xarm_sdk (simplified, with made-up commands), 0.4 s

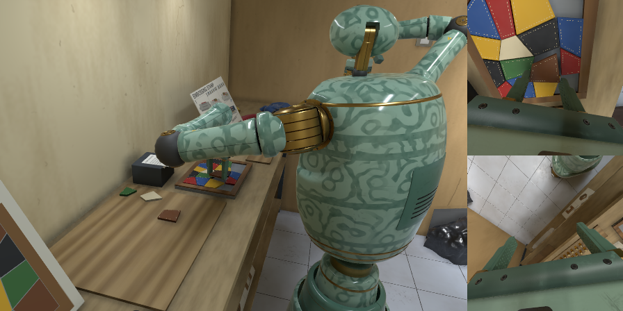R 307 -362 311, 0 0 -100, 0 100 0, 110. L 460 175 49, 0 0 -100, -97 -24 0, 54. Base. Camera -384 827 585, 69 -60 -40, -64 -77 4
right.set_servo_cartesian([307.2, -362.5, 310.7, -180.0, 0.0, -180.0])
right.set_gripper_position(850)
left.set_servo_cartesian([459.5, 175.2, 48.8, 179.9, 0.1, -75.8])
left.set_gripper_position(414)
base.move(0.0, 0.0, 0.0)

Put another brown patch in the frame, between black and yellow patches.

right.set_servo_cartesian([307.1, -362.5, 310.6, -180.0, 0.0, -180.0])
left.set_servo_cartesian([459.2, 167.1, 41.9, 180.0, 0.1, -79.6])
left.set_gripper_position(381)
base.move(0.0, -0.1, 0.0)
